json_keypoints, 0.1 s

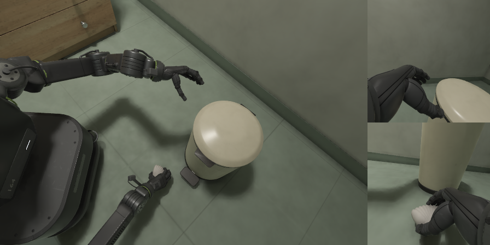R 507 38 53, -8 55 -83, 95 30 11, 52, tips 14 9 105, 17 69 105, 3 78 105, -10 80 102, -23 75 92. L 621 250 428, 66 -48 -57, -66 -73 -15, 70, tips 12 2 105, 18 -80 106, 3 -80 106, -11 -81 102, -23 -82 89. Camera 558 -106 925, 7 42 -90, 100 2 8
{"right": {"points": [516.7, -28.1, 152.7, 473.1, 27.4, 49.2, 541.4, 48.7, 56.8], "thumb": [14.2, 8.7, 104.9], "index": [17.2, 68.9, 105.4], "middle": [3.0, 77.6, 105.5], "ring": [-10.4, 80.0, 102.3], "little": [-23.5, 74.7, 91.6]}, "left": {"points": [542.1, 307.7, 497.2, 591.7, 216.8, 421.7, 651.1, 282.7, 434.8], "thumb": [12.5, 2.0, 104.7], "index": [17.6, -80.2, 105.7], "middle": [3.0, -80.3, 105.5], "ring": [-10.8, -80.8, 102.3], "little": [-23.1, -81.8, 89.0]}}

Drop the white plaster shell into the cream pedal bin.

{"right": {"points": [516.9, -28.0, 156.4, 480.3, 29.8, 53.8, 534.2, 46.6, 59.8], "thumb": [13.1, 19.4, 104.0], "index": [17.1, 67.3, 105.4], "middle": [3.2, 71.1, 105.3], "ring": [-10.3, 78.4, 102.5], "little": [-22.8, 73.8, 91.4]}, "left": {"points": [542.1, 307.6, 497.2, 591.6, 216.7, 421.6, 651.2, 282.8, 434.8], "index": [17.6, -80.4, 105.7], "middle": [3.0, -80.5, 105.5], "ring": [-10.7, -80.9, 102.3], "little": [-23.0, -81.2, 90.1]}}
